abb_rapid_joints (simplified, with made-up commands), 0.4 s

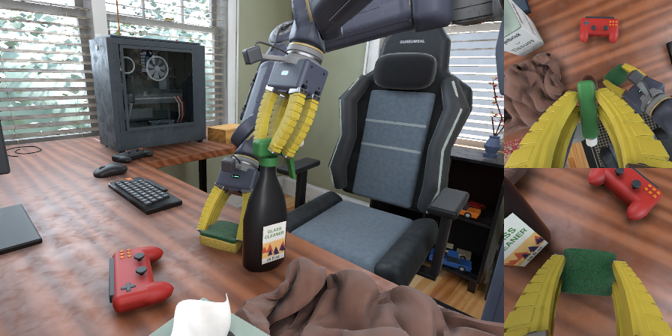R joints 75 49 -121 96 -131 17 20, 595 -255 16, 39 44 -81, 74 -67 -1, 73. L joints 89 -7 -102 93 103 -105 150, 530 -160 225, 33 9 -94, 24 -97 0, 24. Camera 729 347 355, -29 -91 -29, -95 30 3
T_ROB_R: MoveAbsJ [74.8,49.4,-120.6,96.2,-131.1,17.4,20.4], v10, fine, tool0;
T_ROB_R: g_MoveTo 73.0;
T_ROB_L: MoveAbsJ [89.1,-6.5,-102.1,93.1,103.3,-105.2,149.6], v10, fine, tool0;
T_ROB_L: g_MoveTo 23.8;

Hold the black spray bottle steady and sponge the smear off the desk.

T_ROB_R: MoveAbsJ [68.5,53.1,-113.5,103.2,-144.0,24.5,25.3], v150, fine, tool0;
T_ROB_R: g_MoveTo 71.3;
T_ROB_L: MoveAbsJ [89.0,-6.6,-102.1,93.0,103.2,-105.1,149.5], v10, fine, tool0;
T_ROB_L: g_MoveTo 16.0;
